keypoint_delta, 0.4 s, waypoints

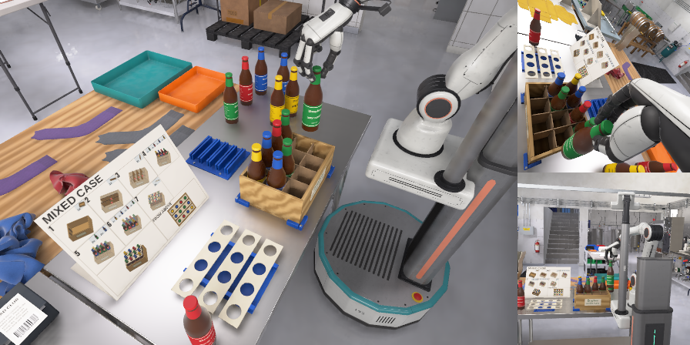R 182 488 909, 1 100 0, -96 1 -27, 20, tips 21 47 176, 34 87 178, 8 89 177, -14 60 80, -31 59 72. Base. Camera 859, 0 71 70, 100 0 0

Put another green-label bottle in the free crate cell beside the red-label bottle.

R455494420483500495511499502t503530489i497485494m500484493r500500500l501500500 B500500500
